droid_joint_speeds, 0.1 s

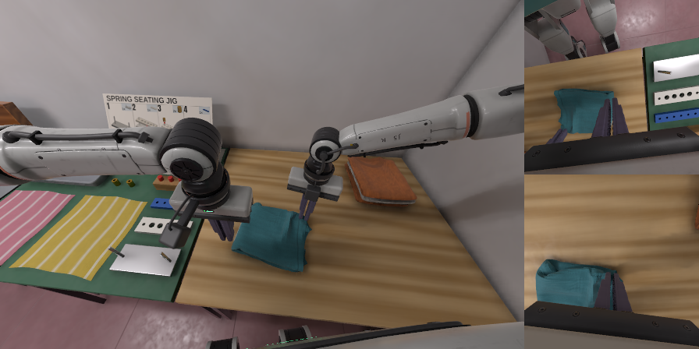R joints 106 36 -126 106 -80 62 88, 423 -176 802, -5 2 -100, -42 -91 0, 6. L joints 92 25 -89 121 89 -90 82, 344 49 892, 5 -1 -100, 23 97 0, 5. Torso joints 313. Base. Head -7 46. Camera 150 -10 1283, 69 -8 -72, -12 -99 0

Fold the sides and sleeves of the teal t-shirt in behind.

[-0.08, -0.03, -0.10, -0.02, -0.09, -0.14, 0.03, 0.94, 0.01, -0.01, 0.00, 0.00, 0.01, 0.00, 0.00, 0.94, -0.001, 0.000, 0.000, 0.00, 0.00, 0.00]
